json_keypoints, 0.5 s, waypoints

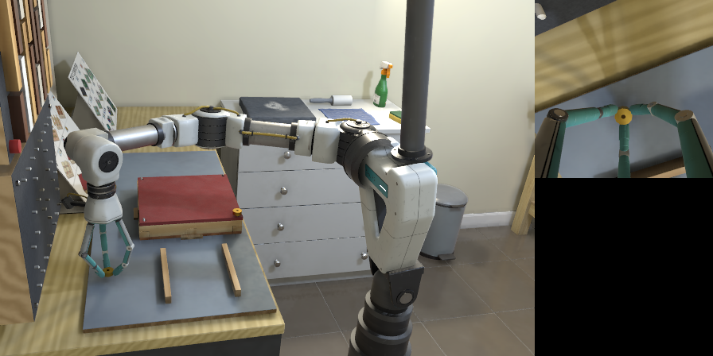R 697 -112 41, 0 0 -100, -78 -63 0, 20, tips 0 -16 199, 13 8 200, -15 9 199. Base. Camera 625 943 784, -25 -87 -43, -97 24 7
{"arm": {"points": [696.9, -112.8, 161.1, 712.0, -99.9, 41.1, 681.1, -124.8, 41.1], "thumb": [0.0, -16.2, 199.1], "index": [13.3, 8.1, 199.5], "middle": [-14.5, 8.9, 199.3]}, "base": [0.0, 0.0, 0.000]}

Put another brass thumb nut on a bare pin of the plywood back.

{"arm": {"points": [685.9, -133.3, 256.6, 693.4, -123.0, 136.6, 678.2, -143.0, 136.6], "thumb": [0.0, -6.3, 196.0], "index": [1.4, 0.2, 194.8], "middle": [-3.5, 1.9, 195.0]}}
